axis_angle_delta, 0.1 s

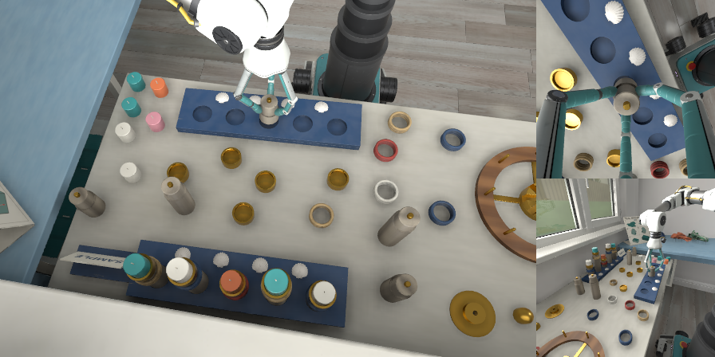R 357 -211 79, 0 0 -100, -52 86 0, 30, tips 0 -20 198, 19 12 199, -19 12 199. Base. Camera 812 -128 779, -38 -8 -92, -14 99 -3

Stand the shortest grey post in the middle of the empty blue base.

position: 0.0 0.0 -0.2; rotation: -0.34 0.94 -0.04 0.1; gripper: 1.6; thumb: 0.0 2.3 -0.8; index: -3.2 -1.6 -1.3; middle: 3.1 -1.9 -1.4
base: 0.0 0.0 0.0
